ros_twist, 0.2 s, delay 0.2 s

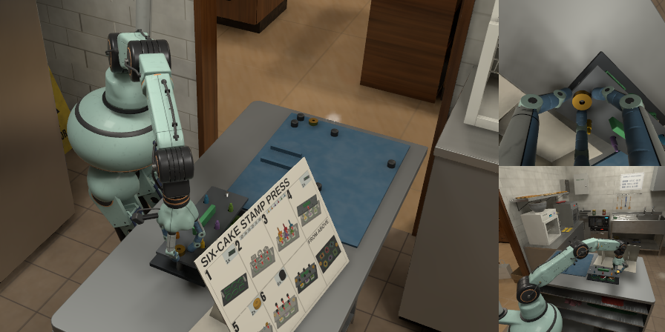R 371 -565 82, 0 0 -100, -5 100 0, 36, tips 0 -26 147, 23 13 146, -23 13 147. Base. Camera 859 -1611 1211, -23 76 -61, 95 30 2

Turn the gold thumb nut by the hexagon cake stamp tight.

twist: {linear: {x: 0.000, y: 0.000, z: 0.000}, angular: {x: 0.00, y: 0.00, z: -0.20}}
gripper: {position: 0.025}
thumb: {thumb_x: 0.000, thumb_y: 0.015, thumb_z: 0.000}
index: {index_x: -0.010, index_y: -0.005, index_z: 0.000}
middle: {middle_x: 0.012, middle_y: -0.005, middle_z: 0.000}
cmd_vel: {linear: {x: 0.000, y: 0.000}, angular: {z: 0.00}}
